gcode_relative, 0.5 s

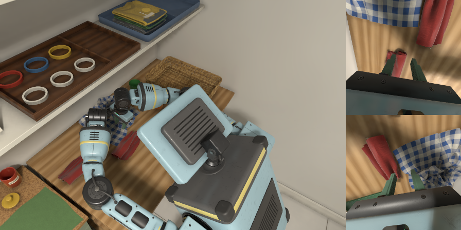R 659 -64 928, 17 1 -99, 99 -1 17, 40. L 662 79 929, 17 0 -98, -98 1 -17, 41. Base. Camera 58 460 1867, 33 -58 -74, -83 -56 7

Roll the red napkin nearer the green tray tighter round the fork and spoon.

M100 (base) 3.4 -40.7 -0.1
